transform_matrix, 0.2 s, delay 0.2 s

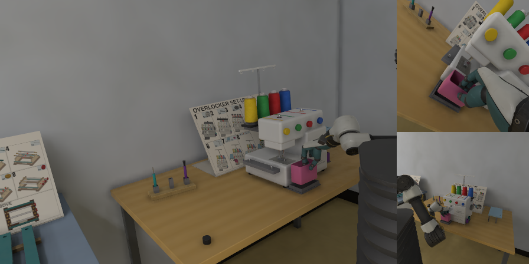R 321 -363 819, 16 -9 -98, 85 -50 18, 0, tips 15 40 124, 24 54 125, 6 53 125, -10 43 56, -22 41 51. Base. Camera 198 782 1277, 45 -86 -25, -89 -43 -10
matrix: 0.504 0.849 0.158 0.321 0.864 -0.496 -0.092 -0.363 0.000 0.183 -0.983 0.819; gripper: 0.000; thumb: 0.015 0.040 0.124; index: 0.024 0.054 0.125; middle: 0.006 0.053 0.125; ring: -0.010 0.043 0.056; little: -0.022 0.041 0.051
base: 0.000 0.000 0.000

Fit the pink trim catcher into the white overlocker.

matrix: 0.482 0.859 0.171 0.320 0.876 -0.472 -0.100 -0.363 -0.005 0.198 -0.980 0.809; thumb: 0.017 0.058 0.117; index: 0.022 0.045 0.122; middle: 0.005 0.043 0.120; little: -0.021 0.041 0.051
